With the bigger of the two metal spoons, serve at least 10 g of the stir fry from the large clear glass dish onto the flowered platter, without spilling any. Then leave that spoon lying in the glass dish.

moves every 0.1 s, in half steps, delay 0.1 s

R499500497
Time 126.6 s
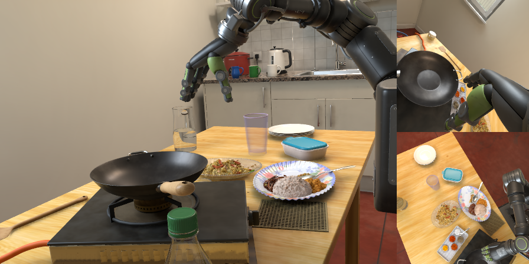C512 R504522452500600500413500549084t516498613i525600610m507602614r489602610l471598591e593489482

hold
Rr499492502l500498501
R501498498r498467499l501481506
Ri501500500r499446480l502456498
Rr500454457l503449477
Rr501476455l503464464
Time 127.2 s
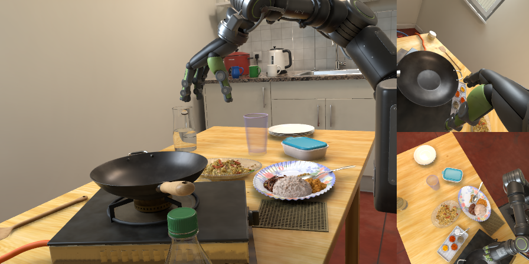C512 R504522452500600500413500549084t516498613i525600610m507602614r487582612l471588595e593489482

Rl501487469
Rl500500485
Rr500500496l500501494
R501502506500502500500t500501500m500499500
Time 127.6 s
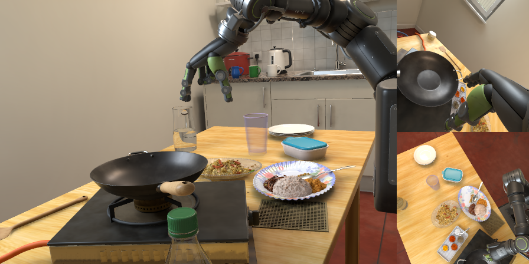C512 R504522452500600500413500549084t516498613i526600610m507602614r488546565l474544561e593489482

R504504517499504497500r500500499
R511510538497508493500t500502500i500499500
R518514561496512488500t500507501i500497501m500497501r500500499l500500498
R524520584494518484500t500504500i500496501m500496500r501500500l500500499
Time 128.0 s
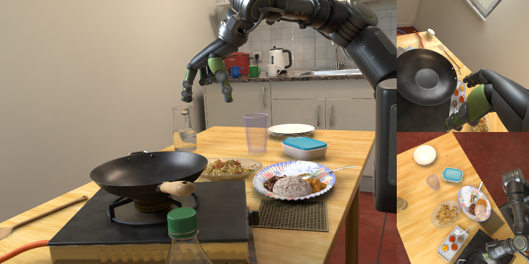C512 R505523456502600499414502551084t516499613i526600610m507601614r488546564l474544558e594490483

R526524600493522481500t500504500i500499500m500498500r500500499
R529526607493522481500t500500499r500500501l500500501
R530528609491524480500t500502500i500500501m500496500
R535530605491522480500t500504500
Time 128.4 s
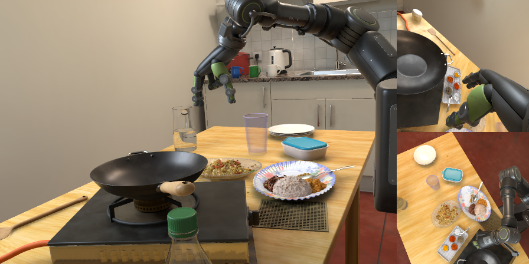C512 R510527473512599493422514561078t516504614i526597610m506598615r488546563l474544557e597494488

R538530603491522480500i500498501
R547532597489522481500t500504500i500495501m500496500
R556536591487522480500t500504500i500495501m500496500
R564540586486520481500t500504500m500496500
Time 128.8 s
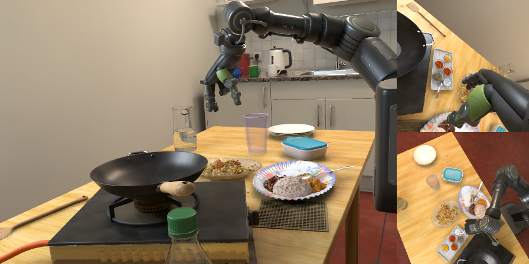C512 R517533493523596484435527570071t516507614i526595611m506594615r488546564l474544558e601499493

R567540584484518480500t500504500i500494502m500496500
R570542580484518480500t500504500i500494502m500496500
R571542579484520480500i500493501m500496500
R574544574483520482500t500504500m500496500
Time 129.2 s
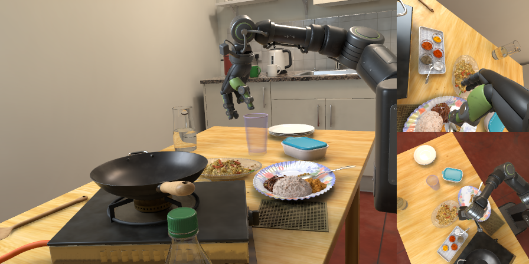C512 R530541509532590470448543574061t516512614i526589613m506589615r488546564l474544558e606505497

R578544567480518483500m500495500
R585548560479518482500t500503500m500495500
R589550550478516483500t500504500m500495500
R592550545476516485500t500504500i500494501m501495500
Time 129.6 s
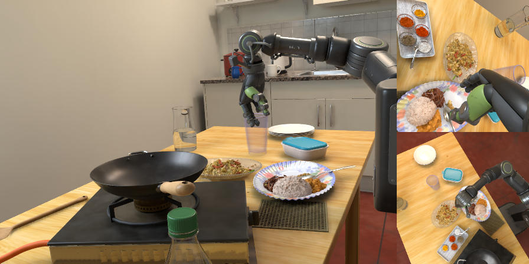C512 R545549523537581455463558573052t517515614i526584613m506584615r488546564l474544558e611511500

R593550541476516485500t500505500m501495500
R594550539475518484500t500504500i500493501m500495500
R597550534474516485500t500505500i500497500m500494500
R598550525473516487500t500504500i500496500m500495500
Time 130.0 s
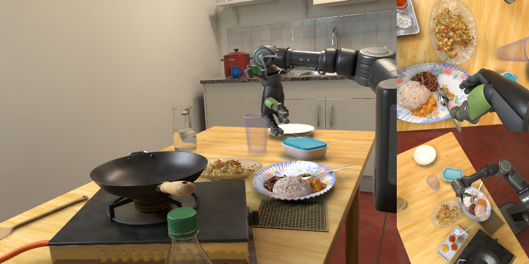C512 R562559531539568438478572566042t517520614i526579614m507578615r488546564l474544558e617518502

R602552515473516487500t500505500i500495500m500496500
R603552509472516489500t500505500i500496500m500497500
R607552504472516489500t500505500i500497500m500497500e534528496
R600552500470514491500t500505500i500498500e529520492
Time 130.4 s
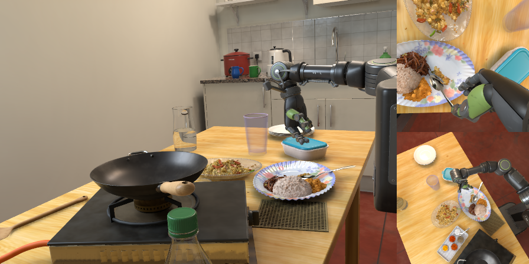C512 R581569535536552423491584553032t517525614i526572614m507573615r488546564l474544558e624525502

R591554495475514491500t500504499i500498500m500497499r500500499e522514495
R569554492480510494500t500508498i500495500m500495499r500500498l500500498
R549552491487506494500t500502500i500499500m500498500r500500499l501500500
R526544488492502497500t500505499i500498500m500498500r500500499l500500499
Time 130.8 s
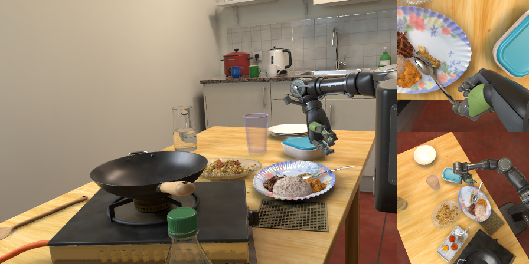C512 R599579534531536412499592538023t517530613i526569614m507569614r488546563l474544558e629529501

R511532490t499498501i500502500m500502500r500500501l500500501
R503518492500500500500m500502500
hold
R499500497
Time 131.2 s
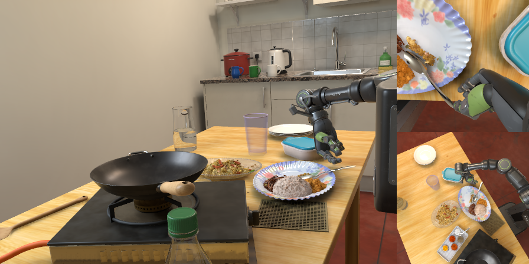C512 R602586533530533410501594534020t516532613i525567613m507569614r488546563l474544558e630532501

hold
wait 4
R499496497
hold
hold
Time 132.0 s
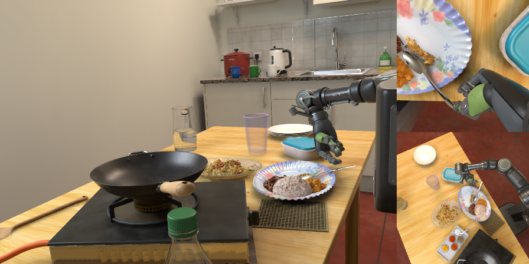C512 R602586533530533411501594535021t516531613i525566613m507570614r488546563l474544558e630532501

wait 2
Re497494501
Re496484500
R499498497e490470501
Re484462502
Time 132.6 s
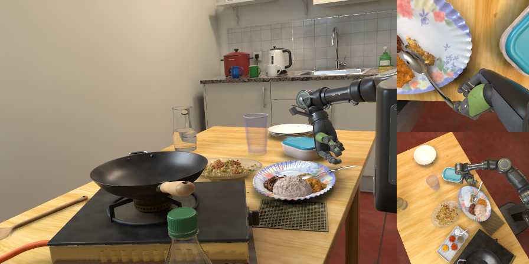C512 R602586533530533410501594534021t516531613i525566613m507570614r488546563l474544558e630531501

R499498497e481458500
Re476456501
Re471456501
Re467458500
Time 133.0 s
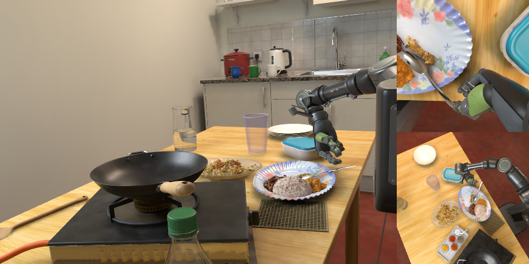C512 R602586532530533410501594534021t516531613i525566613m507570614r488546563l474544558e627523501

Re463460498
Re459464497
Re457468496
R500500496e467476496
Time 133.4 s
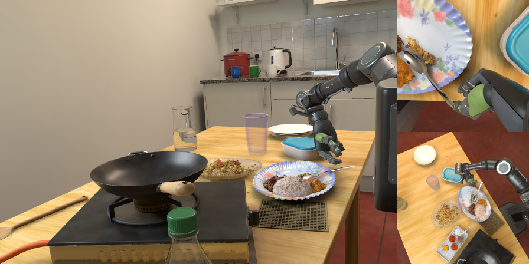C512 R602586532530533410501594535021t516531613i525566613m507570614r488546563l474544558e620516501

R505502489e491484496
R509506479500502500500e516492494
R512508470500504500500e531492492
R513510465e531488489
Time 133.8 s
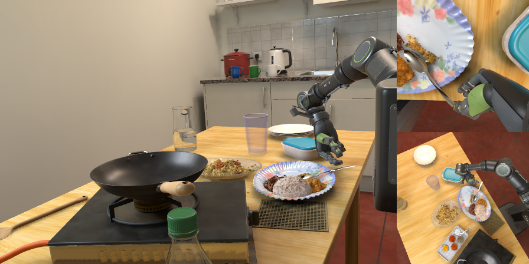C512 R603586531530533410501594535021t516531613i525566613m507570614r488546563l474544558e617512500

R510510466501502498500
R509510468
R505508470
R503506473
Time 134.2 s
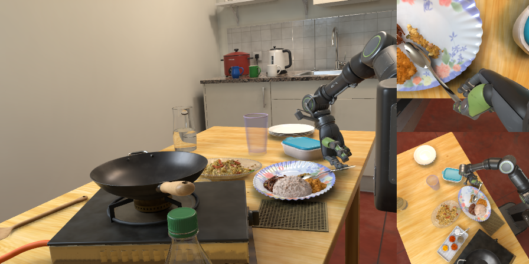C512 R605588525529533410502594535021t516531613i525566613m507570614r488546563l474544558e622509498

R501504479
R501502487e493490496
hold
hold
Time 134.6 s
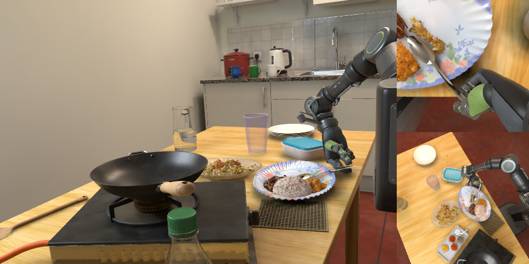C512 R606590521529533410502594535021t516531613i525566613m507570614r488546563l474544558e622507496

hold
Rt500506500i500494499m500495500
hold
hold
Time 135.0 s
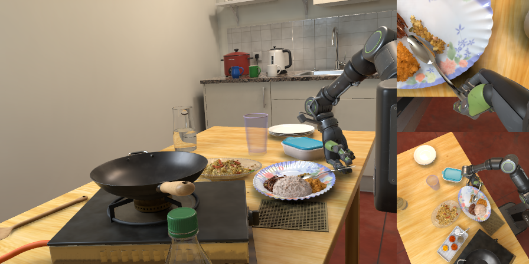C512 R606590521529533410502594535017t516533614i525563613m507568614r488546563l474544558e622506496

Rt500506500i500496499m500495500
Rt500506500i500496499m500495500
Rt500506500m500495500
Rt500506499i500497499m500495500
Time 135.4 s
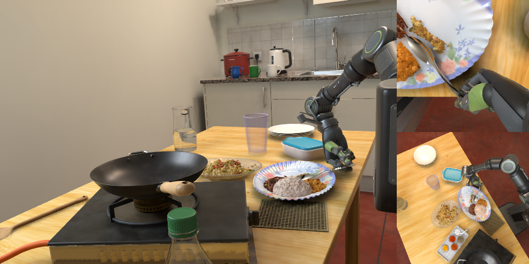C512 R606590521529533410502594535005t516539614i525558612m507562614r488546563l474544558e622506496

Rt500505499i500501500m500495500
Rt501500500m500495500
Rt501504499m500499499
Rt501509497i500497499m499498498r500500499l500500499
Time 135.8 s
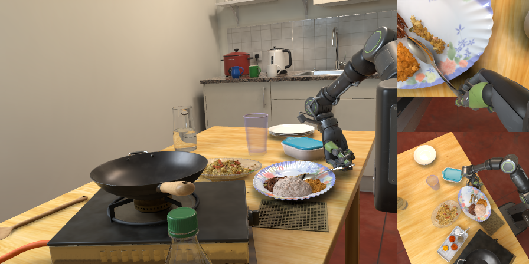C512 R606590521529533410502594535001t516541614i525559612m507558615r488546563l474544558e622506496

Rt501514495i499496499m499497497r500500498l501500498
Rt501512496m499496498
Rt502510497m500495498r500500498l501500498
Rr500500498l500500498
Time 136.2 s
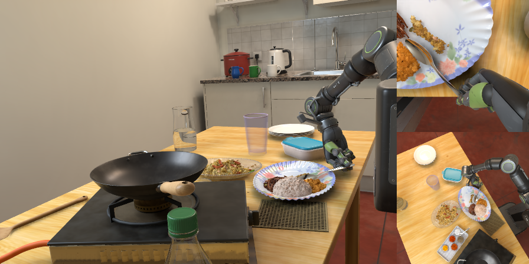C512 R606590521529533410502594535000t515544613i525559612m506559614r488546562l475544556e622506496

Rr500500498l500500498
Rr500500498l500500498
hold
Rr500500498l500500498
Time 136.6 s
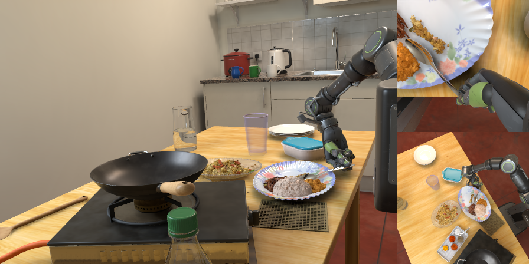C512 R606590521529533410502594535000t516544613i525559612m507559614r488546560l475544554e622506496

hold
Rt502511496i500495498m499494497r500500498l500500498
R500494500499502502500t502516494i499493498m499492496r500500498
R499490502498504503500i499492498m499491496l500501499
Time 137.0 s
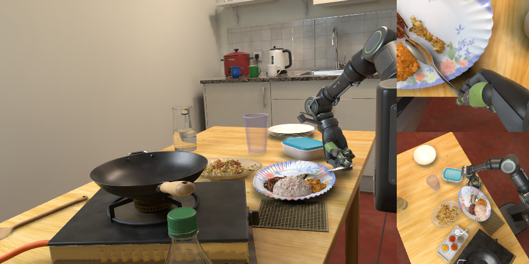C512 R606590521529533410502594535000t516544613i525559612m507559614r488546558l475544552e622506496

R498478503496508507500r500501498
R496470507492512509500t503516494
R494460510491516511500
R487456509488518511500
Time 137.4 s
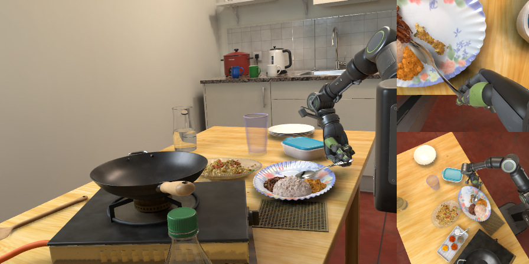C512 R605586522522530407500595531000t516544613i525559612m507558614r488547556l474545551e623506496

R475452503491522506500
R458454495493524500500
R437454488497526491500
R420458480498528484500e468474494
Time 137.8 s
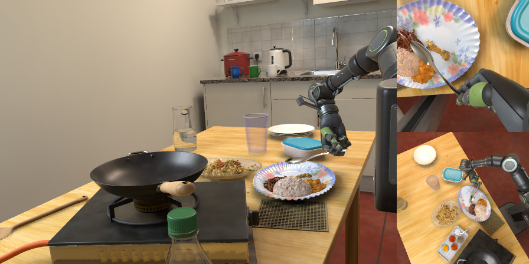C512 R599577522507526404501597526000t516544613i526559612m507558614r488547556l474545551e624506495

R406460476500530478500
R401460472501530477500
R403462473500532478500m499493497r500501499
R412464474497534479500e479494499
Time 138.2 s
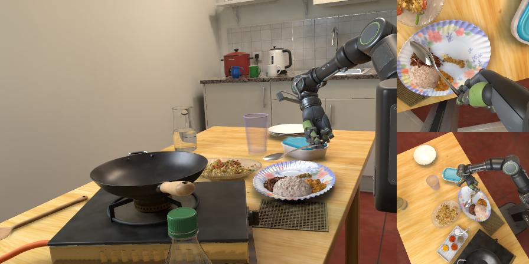C512 R581569518492526404519595524000t516544613i526559612m507558614r488547556l474545551e618501494

R424468477491538477500e500512507
R433470478486542477500e514526516
R440472483482546476500e517532518
R441474484481548478500e521538518
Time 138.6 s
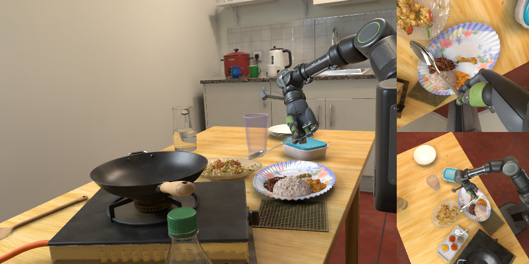C512 R566564514472523407538592511000t516544613i526559612m507558614r488548555l474545551e616501494

R439474487481548478500e519542519
R438476489480546480500e516546520
R442478494480544480500e507544519
R446480499481540481500e502538516
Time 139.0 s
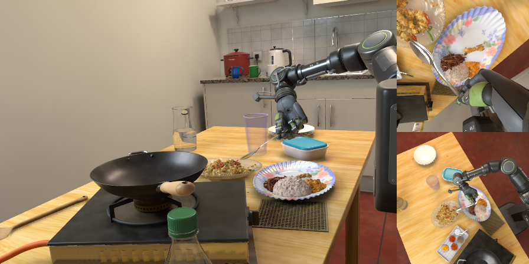C512 R554559512448517416551585486000t516544613i526559612m507558614r488548555l474545551e619509498

R460484500488530485500e500528512
R471488501492522490500e499520509
hold
hold
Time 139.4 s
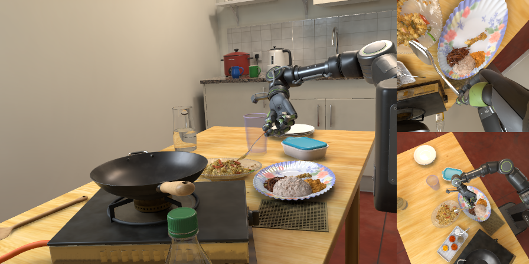C512 R547556513435516426554579470000t516544613i526559612m507558614r488548555l474545551e619514500

hold
R498506499500500500500
R496514500e492508505
R493528503500498496500e486516507
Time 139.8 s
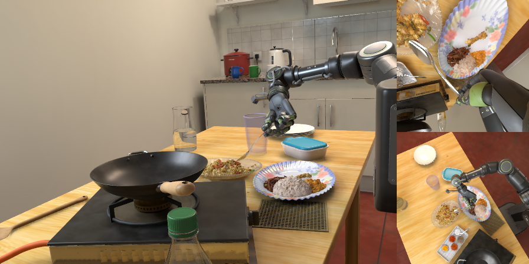C512 R546557513434516426554578469000t516544613i526559612m507558614r488548555l474545551e619515500

R491536506502498494500e480518509
R492544509502498494500e474520512
R490546508502498494500e473520509
R490546508505498496500e478520508
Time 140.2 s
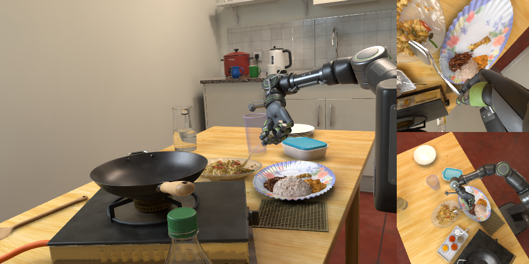C512 R545564514436518425557576470000t516544613i526559612m507558614r488548555l474545551e615518502

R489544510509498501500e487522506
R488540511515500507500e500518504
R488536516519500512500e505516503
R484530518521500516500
